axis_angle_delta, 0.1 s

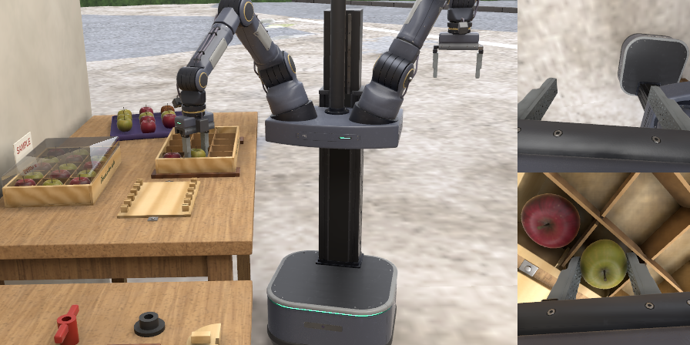R 572 -320 51, 0 0 -100, -87 50 0, 53. L 253 400 251, 0 0 -100, 0 -100 0, 110. Base. Camera 2260 348 578, -91 -26 -31, -27 96 -3

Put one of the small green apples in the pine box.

right position: 0.0 0.1 -0.6; rotation: -0.93 -0.37 0.05 0.3; gripper: 4.8
left position: 0.0 0.0 0.0
